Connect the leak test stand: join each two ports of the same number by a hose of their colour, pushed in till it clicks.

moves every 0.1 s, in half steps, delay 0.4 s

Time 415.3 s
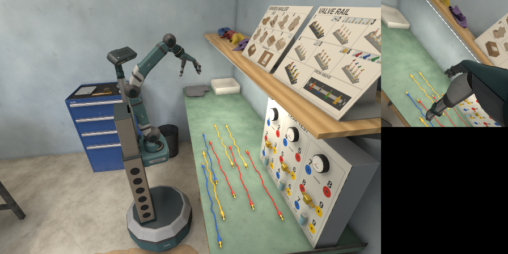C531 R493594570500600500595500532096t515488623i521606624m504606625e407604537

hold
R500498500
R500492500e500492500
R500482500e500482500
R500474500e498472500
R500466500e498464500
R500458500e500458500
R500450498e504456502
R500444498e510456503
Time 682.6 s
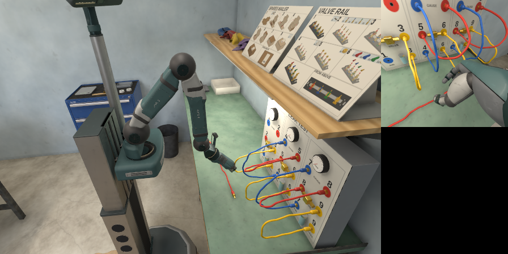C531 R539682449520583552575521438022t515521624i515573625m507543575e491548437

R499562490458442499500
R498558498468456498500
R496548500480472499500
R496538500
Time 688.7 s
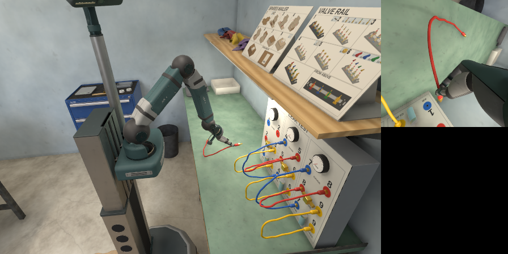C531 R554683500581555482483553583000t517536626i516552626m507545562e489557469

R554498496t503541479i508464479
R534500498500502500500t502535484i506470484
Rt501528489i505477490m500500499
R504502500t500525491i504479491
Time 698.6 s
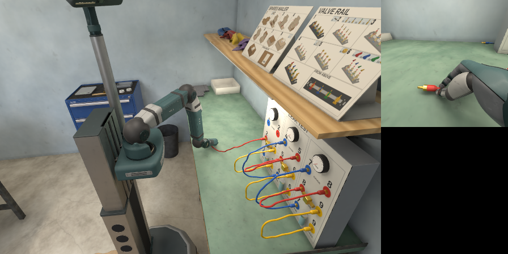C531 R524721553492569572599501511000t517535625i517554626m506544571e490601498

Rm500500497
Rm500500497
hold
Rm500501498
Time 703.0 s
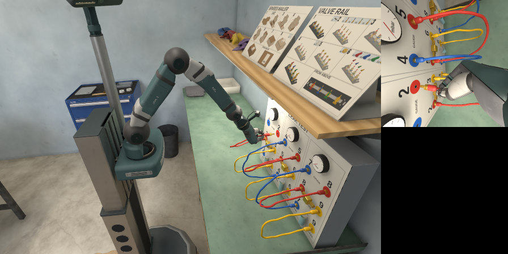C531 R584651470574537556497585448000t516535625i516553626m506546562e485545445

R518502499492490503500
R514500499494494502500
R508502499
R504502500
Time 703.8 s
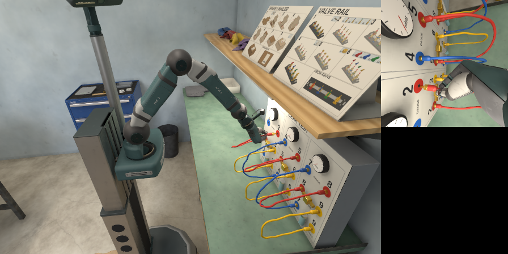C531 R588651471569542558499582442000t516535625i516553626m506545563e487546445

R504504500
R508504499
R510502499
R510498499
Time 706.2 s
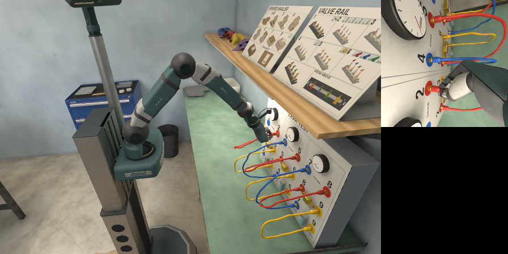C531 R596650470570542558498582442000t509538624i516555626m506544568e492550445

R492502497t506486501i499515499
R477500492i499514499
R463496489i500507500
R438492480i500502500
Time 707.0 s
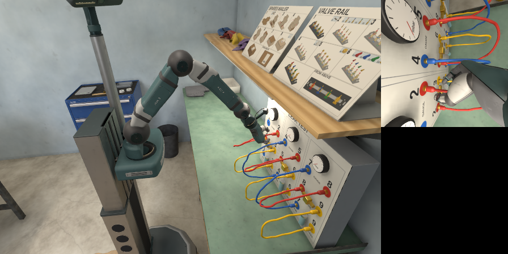C531 R590649469571541558499582443018t515524624i515570625m506544574e488547445

R436482480457446485500
R443480482457444483500
R445476486455444483500
R451468485453446483500
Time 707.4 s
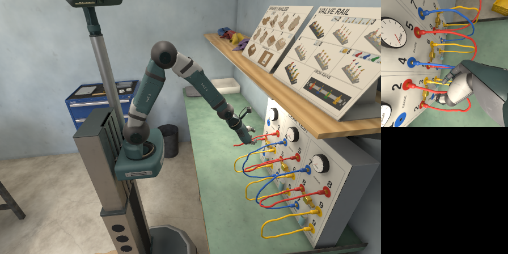C531 R570645463564545563512574434019t515523624i515570625m506543574e475538441

R457460483453448483500
R468456474451450485500
R483454465447450486500
R495456456445452486500
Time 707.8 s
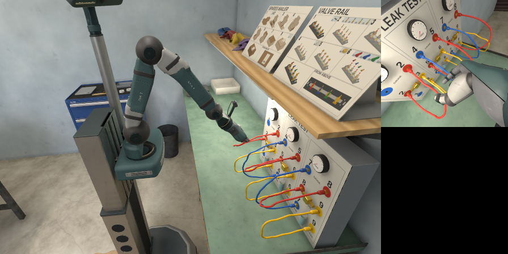C531 R558641460544560567547548426019t515523624i515570625m506543574e463533438

R498462450445454486500
R498466446443456488500
R498470442441458488500
R500476442441458490500
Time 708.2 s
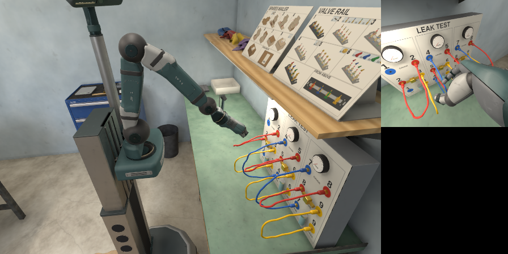C531 R552632453529578555576516437019t515523624i515570625m506543574e449529435

R500478442441458490500
R498480442439460492500
R496480442439460492500
R496484442437462494500
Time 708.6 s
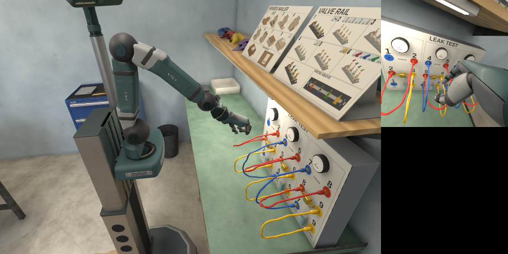C531 R551625441523593528592488463019t515523624i515570625m506543574e441528434

R496486442438462496500
R496486440436464499500
R496486440436464499500
R494486440434466499500
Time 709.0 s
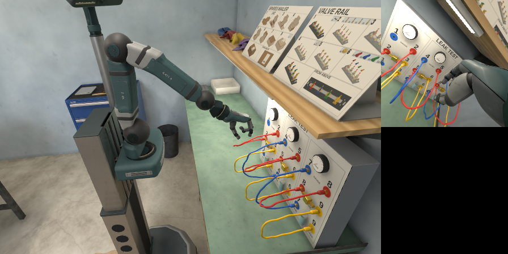C531 R550621428526596493597474499019t515523624i515570625m506543574e437528434

R494488440434468501500
R492488440436470503500
R488488443438472502500
R480490451454482503500
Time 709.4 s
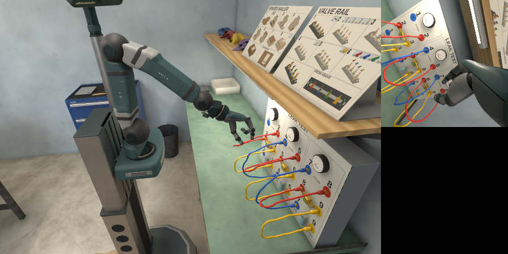C531 R550617415533585459592481535019t515523624i515570625m506543574e434528434

R469492466476496502500
R472496480
R485500491
hold
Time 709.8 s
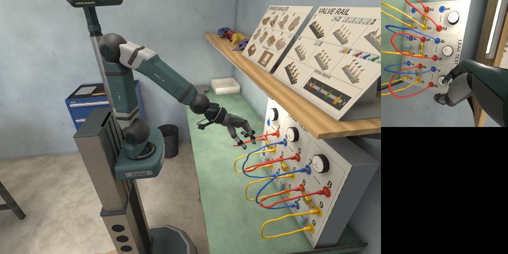C531 R549613404543564436583500556019t515523624i515570625m506543574e432528435

hold
R500502498
hold
hold
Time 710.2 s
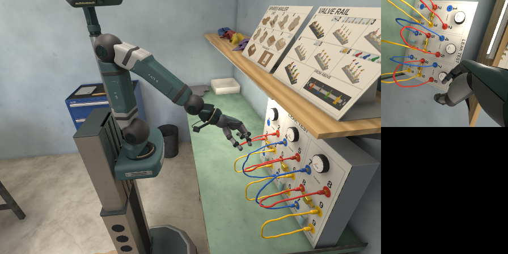C531 R544612400544557431582506557019t515523624i515570625m506543574e428529436

R500502498
hold
hold
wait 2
B500500502
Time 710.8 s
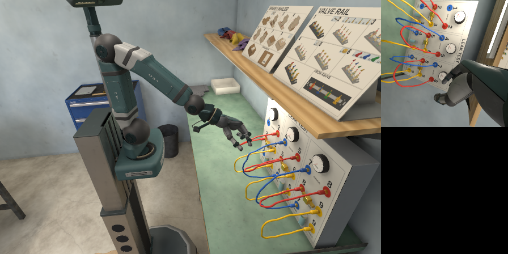C531 R544612399543557430582506557019t515523624i515570625m506543574e428529436

B499500507
B498500514
B496500521
R500502500 B495500528
B494500535
B494500541
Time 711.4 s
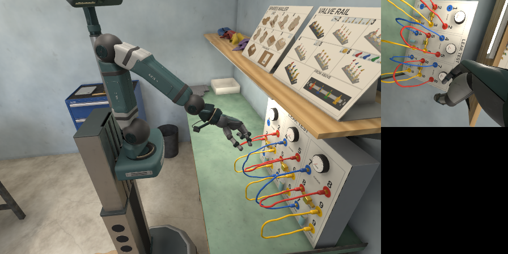C531 R544612400544557431582506557019t515523624i515570625m506543574e428529436

R500502502 B493500547
B492500553
B490499559
B489499565
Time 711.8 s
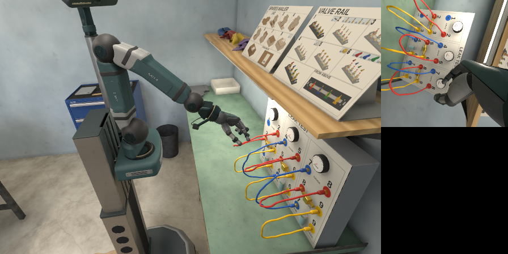C531 R544612408548557434578506562019t515523624i515570625m506543574e426529436

B489499569
B489499573
B488499576
B487498579
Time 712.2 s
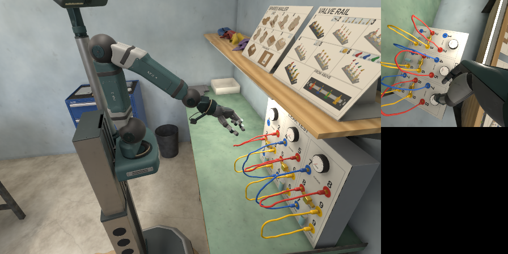C531 R543612428558557442567506574019t515523624i515570625m506543574e422529436

B486498583
B486498585
R500502502 B486498585
B486498587
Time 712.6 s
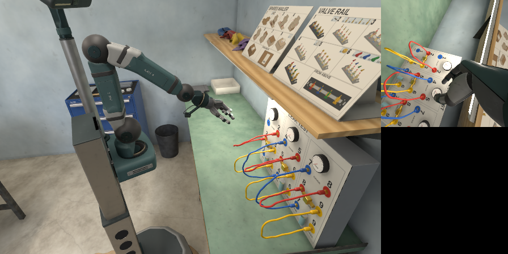C531 R537612452569557456550506586019t515523624i515570625m506543574e416529436

B486498588
B486498589
B486498588
B486498587
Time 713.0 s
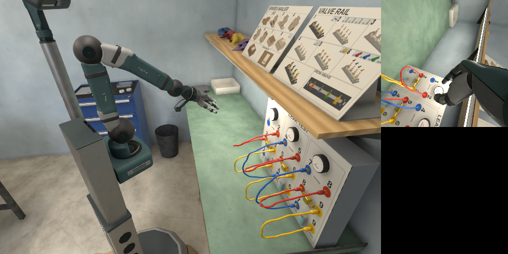C531 R523612479578557474528506596019t515523624i515570625m506543574e410529433

B487498585
B487498584
B487498582
B488498578
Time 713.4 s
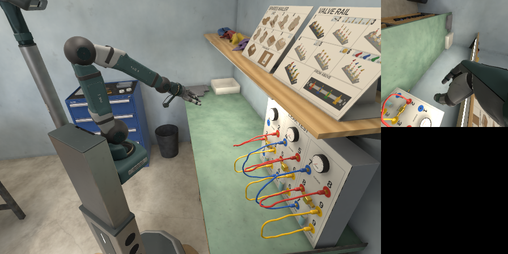C531 R502612502582557494502506600019t515523624i515570625m506543574e404529429

B489498573
B489498570
B490498566
B491498561
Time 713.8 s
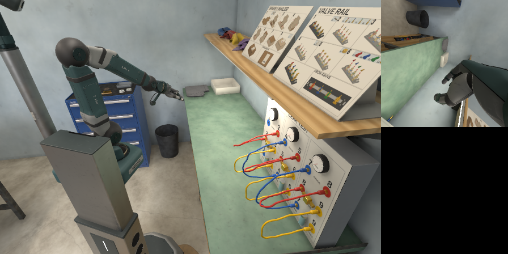C531 R480612517581557512481506598019t515523624i515570625m506543574e400529424

R502502500 B492498556
B492498550
B493498544
B494498537
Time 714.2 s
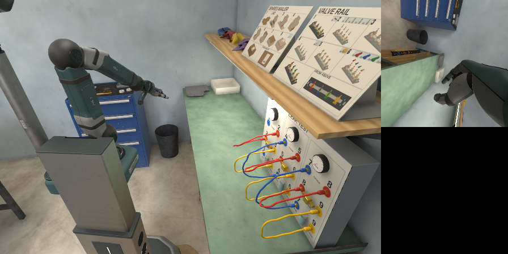C531 R454612527576557531459506591019t515523624i515570625m506543574e398529419

B496498531
B497498525
B498498519
R500502500 B499498512
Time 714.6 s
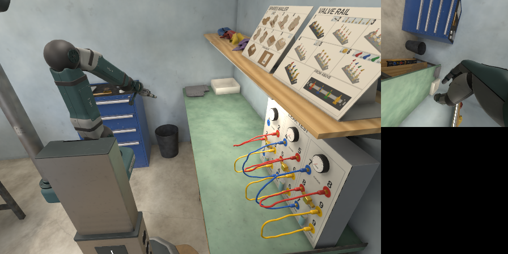C531 R436612530571557541446506584019t515523624i515570625m506543574e396529415

R502502500 B501498506
B507498503
B516498502
B527499505
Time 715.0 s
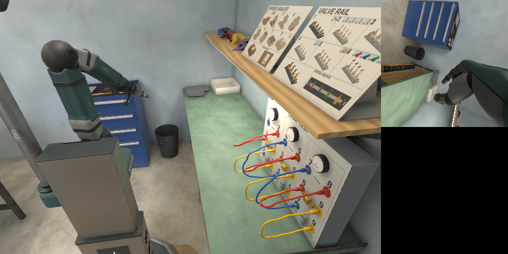C531 R427612531567557546440506580019t515523624i515570625m506543574e396529413

B536499511
B545500513
B553500512
B560501512
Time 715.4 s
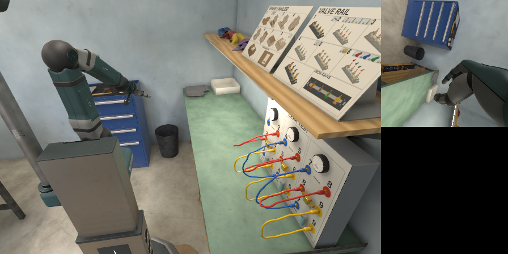C531 R428611532568557546440506580019t515523624i515570625m506543574e396529416

B565501510
R500504502 B569502510
B571502508
B573502507
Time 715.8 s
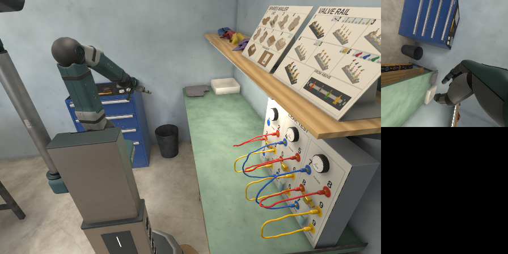C531 R426611551568557546440506580019t515523624i515570625m506543574e394529434

B571502504
B569502504
B565502502
B560502501
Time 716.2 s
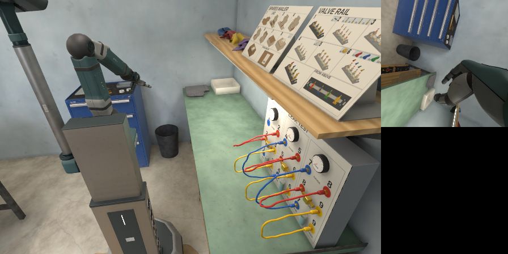C531 R420613582567558546439507579019t515523624i515570625m506543574e390529460

B553502499
B545502498
B536501497
B527501496
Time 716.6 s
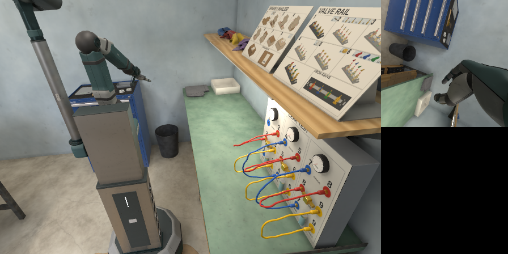C531 R415612609567557547439507579019t515523624i515570625m506543574e386529487

B517501497
hold
B502501495
B502501490
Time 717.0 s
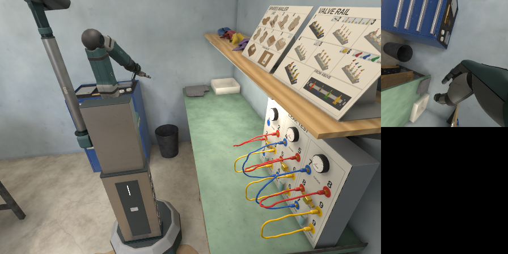C531 R412612628567557547439507579019t515523624i515570625m506543574e383529506

B505501483
B507501475
B509501468
R508500493 B510501460
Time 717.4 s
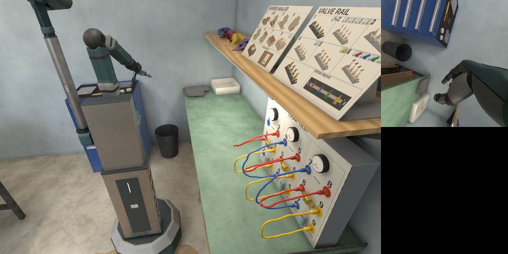C531 R413612632567557547439507579019t515523624i515570625m506543574e383529510

B512501454
B514501447
B515500441
R508502495500500500500 B517500434
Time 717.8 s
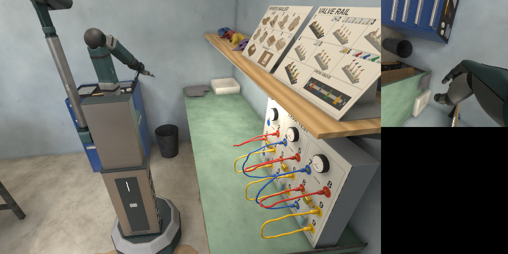C531 R420612633570557543444507583019t515523624i515570625m506543574e383529513

B518500429
B520500424
R506500496 B521499418
B522499413
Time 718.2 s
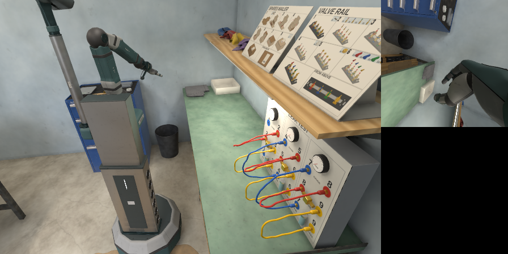C531 R437612632575557533456507590019t515523624i515570625m506543574e383529519

B522499410
R508502493500500502500 B523498408
R514504493 B524498405
B525498404
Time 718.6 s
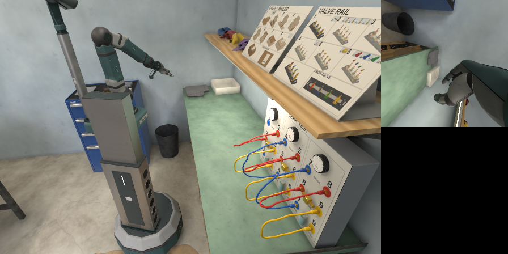C531 R457612628580557519472507596019t515523624i515570625m506543574e385529527

B525498403
B525498402
B525497403
B525497405
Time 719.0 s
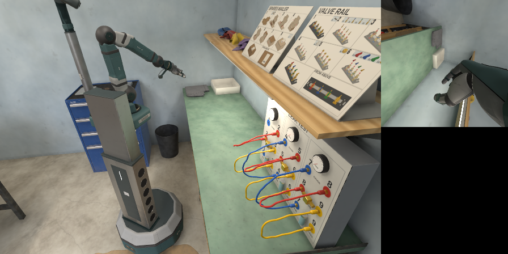C531 R484611616582557497499507600019t515523624i515570625m506543574e392529538

B524497407
B523497411
B523498414
B522498419
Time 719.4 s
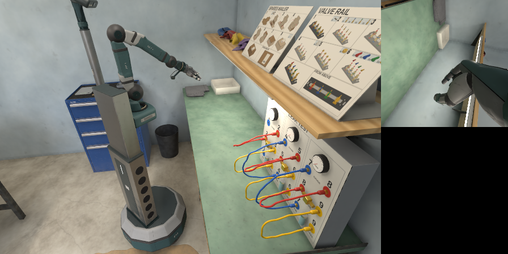C531 R511612598578558476525507597019t515523624i515570625m506543574e401528546

B521498422
B520498426
B519498432
R500500502 B517498437
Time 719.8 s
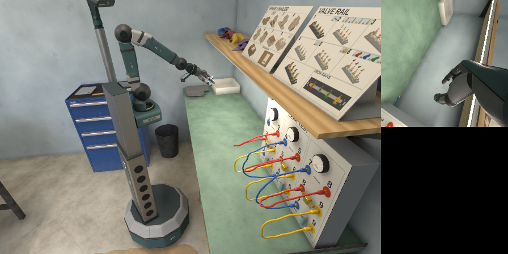C531 R530612570570558458548506588019t515523624i515570625m506543574e409529551

B515498442
B513498449
R500500498 B512498456
B510499463
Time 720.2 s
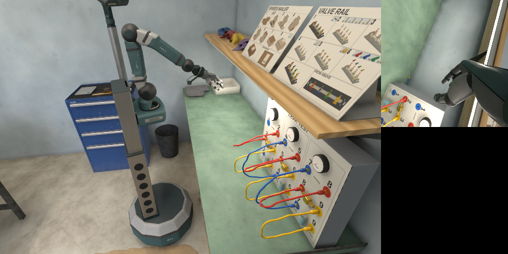C531 R540612547559558444565507576019t515523624i515570625m506543574e418529553

B508499470
B506499476
B505499483
R500500502 B503499490
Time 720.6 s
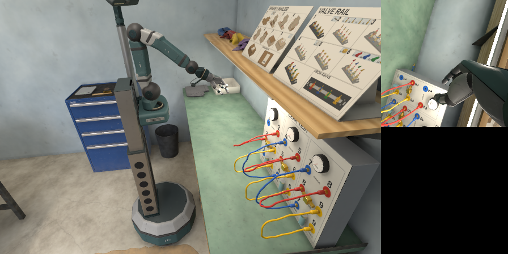C531 R544612530550558436576507565019t515523624i515570625m506543574e424529554

hold
hold
hold
hold
